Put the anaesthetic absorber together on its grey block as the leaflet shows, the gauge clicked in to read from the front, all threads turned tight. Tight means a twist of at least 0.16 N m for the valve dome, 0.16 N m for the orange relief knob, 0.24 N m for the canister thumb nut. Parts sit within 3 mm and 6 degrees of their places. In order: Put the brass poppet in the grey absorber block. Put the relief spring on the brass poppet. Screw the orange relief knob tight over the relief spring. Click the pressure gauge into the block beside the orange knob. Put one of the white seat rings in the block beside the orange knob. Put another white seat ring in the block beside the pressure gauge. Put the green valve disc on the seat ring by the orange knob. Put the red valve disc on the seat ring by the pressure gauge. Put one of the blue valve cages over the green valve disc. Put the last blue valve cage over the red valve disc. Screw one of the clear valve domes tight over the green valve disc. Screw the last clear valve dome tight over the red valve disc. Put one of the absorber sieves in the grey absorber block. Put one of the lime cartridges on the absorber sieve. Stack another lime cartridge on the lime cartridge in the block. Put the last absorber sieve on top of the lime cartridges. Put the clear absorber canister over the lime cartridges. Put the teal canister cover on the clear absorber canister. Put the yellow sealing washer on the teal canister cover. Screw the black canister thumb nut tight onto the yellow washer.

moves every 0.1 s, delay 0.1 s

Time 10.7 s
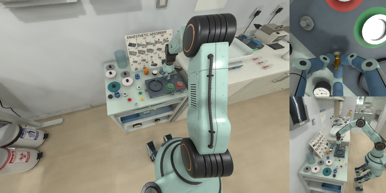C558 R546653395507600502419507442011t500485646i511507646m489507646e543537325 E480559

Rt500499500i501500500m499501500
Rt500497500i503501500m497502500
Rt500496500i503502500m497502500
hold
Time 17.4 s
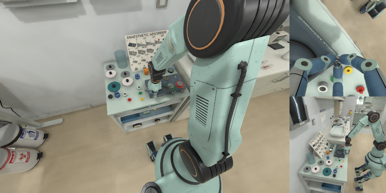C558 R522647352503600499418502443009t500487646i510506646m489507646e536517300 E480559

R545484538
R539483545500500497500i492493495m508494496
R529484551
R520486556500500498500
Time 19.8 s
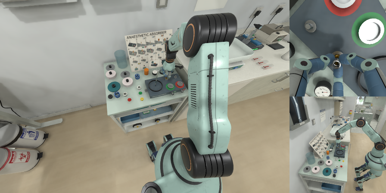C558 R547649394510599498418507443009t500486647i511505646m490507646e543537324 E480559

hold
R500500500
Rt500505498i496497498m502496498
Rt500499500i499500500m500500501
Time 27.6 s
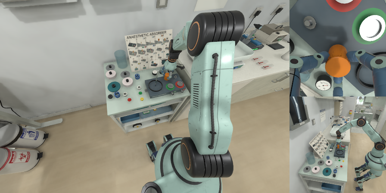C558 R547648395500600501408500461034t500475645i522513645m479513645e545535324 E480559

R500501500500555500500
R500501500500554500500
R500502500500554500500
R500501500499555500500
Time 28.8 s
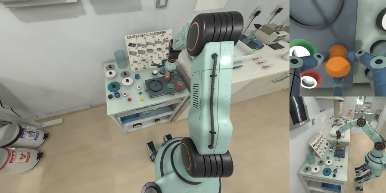C558 R547648395500600500549500587034t500475645i522513645m479513645e546536324 E480559

R499501500500554500500
R499501500500554499500
R500501501500554499500
R500501501500554500500
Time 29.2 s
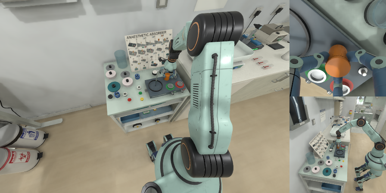C558 R547648395500600500597500523034t500475645i522513645m479513645e545536324 E480559

R500501501500554500500
R500501501500555500500
R500501501500554500500
R500501501500554499500
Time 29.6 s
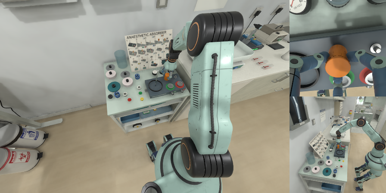C558 R547648395499600500582501443034t500475645i522513645m479513645e546536324 E480559

R500501501500553499500
R500501500500551500500t500521490i474484484m528485483
R500501500500531500500t500507497i490494496m510494496
R500501501499511500500t500499500i500501500m499500500
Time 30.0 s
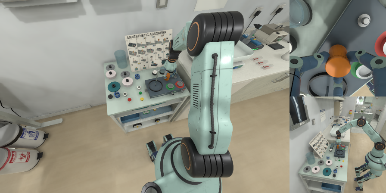C558 R547648395500600501522501402035t500475645i522513645m479513645e546535324 E480559

Rt500497500i502501500m498501500
Rt500496500i503502500m497501500
Ri502501500m498501500
Rt500499500
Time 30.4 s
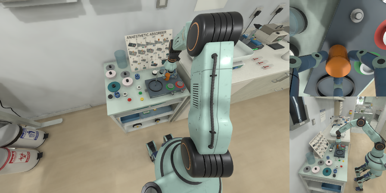C558 R547648395500600500518500402042t500471645i525515645m475515646e546536324 E480559

Rt500499500m498501500
R500500500500496500500t500498501i502501501m497501501
R500500500501478500500
R500499500501457500500t500498501i502501501
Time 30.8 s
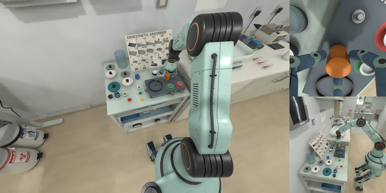C558 R547649395500600500532500405047t500468646i527516646m473516646e546536324 E480559

R500499499500448500500i502501500m499501500
R500499499500448500500t500499500
R500499500500447500500t500499500
R500499500500447501500m499500500
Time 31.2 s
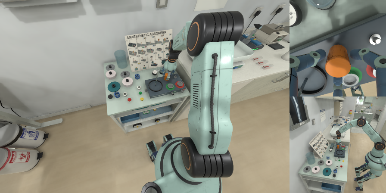C558 R547648395500600500590500457050t500467646i529517646m472517646e545535323 E480559

R500500500500446501500
R501500500500447500500
R500500500500446500500
R500500500500448500500
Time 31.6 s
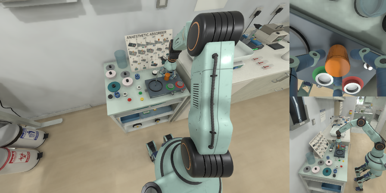C558 R547648395500600500593500537051t500467646i529517646m471517646e546535323 E480559

R500500500500447501500
R500500500500446501500
R500500500500447500500
R500500500500447500500
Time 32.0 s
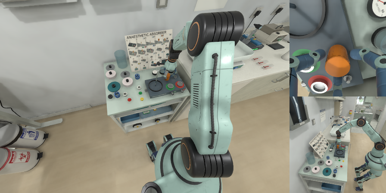C558 R547648395500600500537500593051t500467646i529517646m471517646e545536324 E480559

R500500500500447500500
R500500500500447501500
R500500500500447501500
R500501501500446500500
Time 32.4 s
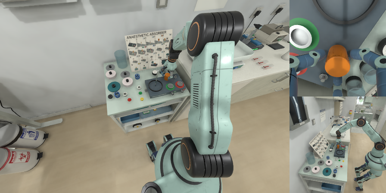C558 R547648395499600500458500591051t500467646i529517646m471517646e546536324 E480559

R500501500500447500500
R500501500500448500500
R500501500500448500500
R500501500500450501500t500504500i496498500m504498500
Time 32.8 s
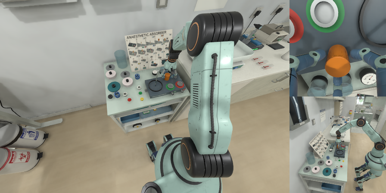C558 R547648395500600500405500532051t500467646i529517646m471517646e545536324 E480559

R500501500500469501500
Rt500504500i496498500m504498500
Rt500504500i496498500m504498500
Rt500504500i496498500m504498500
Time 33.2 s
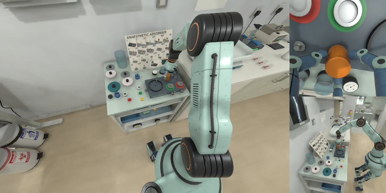C558 R547649395500600500400500505041t500472646i525515646m476514646e546536324 E480559

Rt500504500i496498500m504498500
Rt500501500i500499500m501499500
Rt500512495i485491493m515491493
Rt500523489i472483483m528483483
Rt500531483i463479473m537479473
R500499500500503500500i465479474
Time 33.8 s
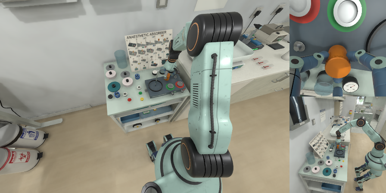C558 R547649395500600500400500506034t500475646i522513646m479512646e546536324 E480559

R500499500500522499500m535480474
R500499500500543499500t500529484
R500499500500551500500
R500499500500553500500
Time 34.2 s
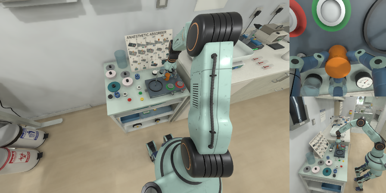C558 R547649395500600500417500555034t500475646i522512646m479513646e546536324 E480559

R500499500500554499500
R499499500500553499500
R499499500500553500500
R500499500500553500500
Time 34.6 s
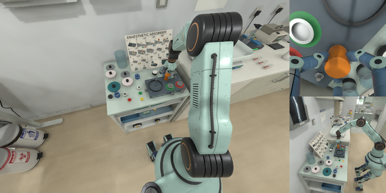C558 R547649395500600500484500599034t500475646i522512645m479512646e545536324 E480559

R500499500500553500500i464481475
R499499500500554499500
R499499500500554499500
R499499500500553500500
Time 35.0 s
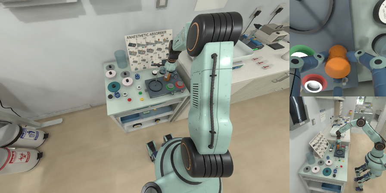C558 R547649395500600500561500579034t500475646i522513645m479512646e545536324 E480559

R500499500500553500500
R500499501500553499500
R499499501500554499500
R499499501500553500500
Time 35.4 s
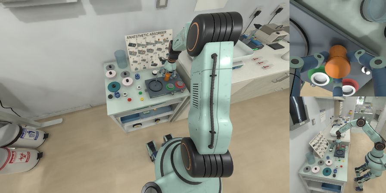C558 R547649395500600500599500511034t500475646i521513645m479513646e545536324 E480559

R500499501500554500500
R500499501500553500500
R500499501500554500500
R500499501500554499500
